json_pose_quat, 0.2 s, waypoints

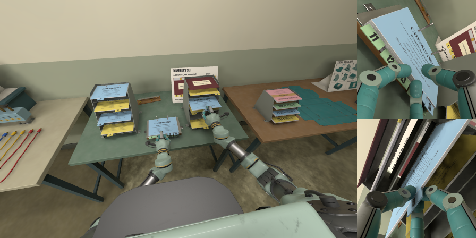R 669 -302 171, 100 1 -5, -5 0 -100, 0, tips 0 -8 146, 5 4 145, -5 4 146. L 567 19 76, 95 0 -31, 31 0 95, 17, tips 0 17 147, 14 -9 146, -14 -9 147. Base. Head -9 47. Camera 105 -15 719, 67 -11 -73, -16 -99 0
{"right": {"position": [0.669, -0.302, 0.171], "rotation": [0.490, -0.512, 0.511, -0.486], "gripper": 0.000, "thumb": [0.000, -0.008, 0.146], "index": [0.005, 0.004, 0.145], "middle": [-0.005, 0.004, 0.146]}, "left": {"position": [0.567, 0.019, 0.076], "rotation": [0.416, 0.571, 0.572, 0.418], "gripper": 0.017, "thumb": [0.000, 0.017, 0.147], "index": [0.014, -0.009, 0.146], "middle": [-0.014, -0.009, 0.147]}, "base": [0.000, 0.000, 0.000], "head": [-0.161, 0.820]}

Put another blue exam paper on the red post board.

{"right": {"position": [0.611, -0.302, 0.175], "rotation": [0.503, -0.495, 0.498, -0.504], "gripper": 0.043, "thumb": [0.000, 0.022, 0.124], "index": [-0.029, -0.017, 0.110], "middle": [0.029, -0.017, 0.110]}, "left": {"position": [0.574, 0.052, 0.111], "rotation": [0.419, 0.568, 0.567, 0.425], "gripper": 0.018, "thumb": [0.000, 0.016, 0.147], "index": [0.015, -0.009, 0.146]}}
